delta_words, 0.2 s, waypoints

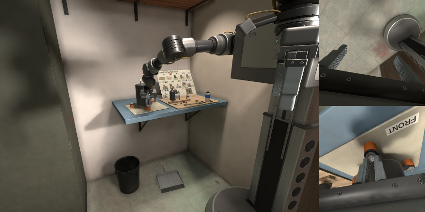R -92 298 1079, -9 89 45, -98 1 -21, 13. L 248 73 297, 0 100 0, 53 0 85, 110. Base. Camera 356, -1 28 96, 100 3 0

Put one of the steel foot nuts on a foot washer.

R left 1 down 1 cw 27 close 10 L away 1 B500500500
